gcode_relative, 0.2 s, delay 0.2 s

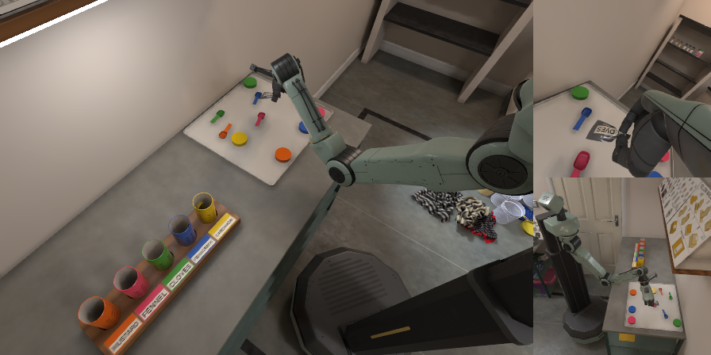R 722 191 99, 14 12 -98, 74 -67 3, 0, tips 22 42 129, 25 62 131, 8 53 80, -13 50 71. Base. Camera -76 526 822, 52 -20 -83, -31 -95 4

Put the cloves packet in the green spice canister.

G91 G1 X-35.1 Y39.6 Z16.7 A-4.2 B1.8 C9.6 S0.0
M100 (thumb) 0.8 1.1 -0.1
M100 (index) 1.0 -1.1 -1.0
